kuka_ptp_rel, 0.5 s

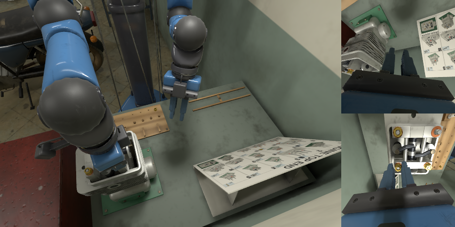R joints -18 46 59 0 -104 -92, 653 -32 304, 0 0 -100, -94 -34 0, 19. L joints -7 5 115 7 -95 -14, 528 137 276, 39 -16 -91, 39 92 0, 20. Torso joints 817. Base. Camera 803 72 714, -54 9 -84, 15 99 1

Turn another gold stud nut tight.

R: PTP_REL {A1 0.08, A2 0.04, A3 -0.06, A4 0.25, A5 -0.04, A6 -35.24}
R: GRIP(18.8)
